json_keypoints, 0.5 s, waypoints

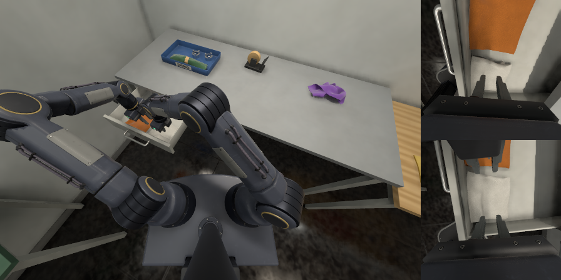R 439 244 844, 16 12 -98, 90 -42 9, 24. L 486 346 843, 1 -19 -98, 90 -42 9, 24. Base. Head 0 63. Camera 36 2 1487, 45 0 -89, 0 -100 0
{"right": {"points": [420.1, 229.7, 961.4, 418.9, 253.0, 841.7, 458.7, 234.4, 845.8]}, "left": {"points": [485.4, 369.0, 961.0, 506.0, 336.7, 845.2, 466.3, 355.4, 841.3]}, "base": [0.0, 0.0, 0.000], "head": [-0.002, 1.100]}

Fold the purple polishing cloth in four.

{"right": {"points": [428.1, 219.7, 990.4, 418.9, 245.0, 870.1, 469.5, 221.3, 874.3]}, "left": {"points": [490.4, 366.9, 974.6, 515.6, 332.5, 859.0, 465.0, 356.2, 854.4]}, "base": [-0.1, 0.2, 0.000]}
